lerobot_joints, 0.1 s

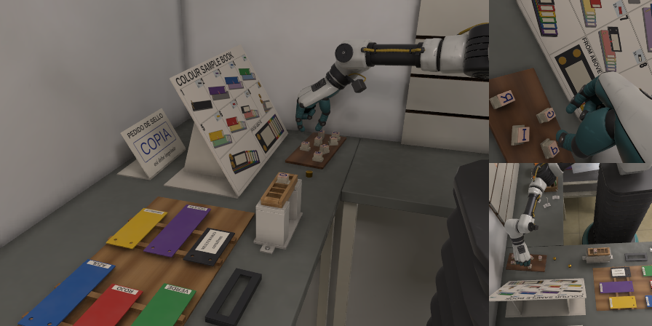R joints 3 66 72 82 -49 -47, 419 -656 73, 8 -22 -97, 94 33 0, 15, tips 15 26 124, 15 68 125, 7 44 74, -10 40 66, -22 39 60. Torso joints 419. Base. Camera 271 502 496, 25 -87 -42, -96 -27 -1
{"j1.pos": 3.1, "j2.pos": 66.5, "j3.pos": 71.6, "j4.pos": 82.0, "j5.pos": -48.7, "j6.pos": -47.0, "grip.pos": 16, "thumb_x.pos": 14.8, "thumb_y.pos": 25.5, "thumb_z.pos": 124.1, "index_x.pos": 15.4, "index_y.pos": 67.7, "index_z.pos": 125.2, "middle_x.pos": 6.7, "middle_y.pos": 43.7, "middle_z.pos": 73.9, "ring_x.pos": -9.9, "ring_y.pos": 40.0, "ring_z.pos": 66.2, "little_x.pos": -21.5, "little_y.pos": 38.7, "little_z.pos": 59.8, "t1.pos": 419.5, "forward.pos": 0.0, "left.pos": 0.0, "turn_left.pos": 0.0}

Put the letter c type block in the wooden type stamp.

{"j1.pos": -3.3, "j2.pos": 71.9, "j3.pos": 65.1, "j4.pos": 98.0, "j5.pos": -45.5, "j6.pos": -60.2, "grip.pos": 16, "thumb_x.pos": 14.7, "thumb_y.pos": 25.1, "thumb_z.pos": 124.0, "index_x.pos": 15.0, "index_y.pos": 67.9, "index_z.pos": 124.9, "middle_x.pos": 6.6, "middle_y.pos": 43.5, "middle_z.pos": 74.0, "ring_x.pos": -9.9, "ring_y.pos": 40.0, "ring_z.pos": 66.2, "little_x.pos": -21.3, "little_y.pos": 38.6, "little_z.pos": 59.9, "t1.pos": 419.5, "forward.pos": 0.0, "left.pos": 0.0, "turn_left.pos": 0.0}
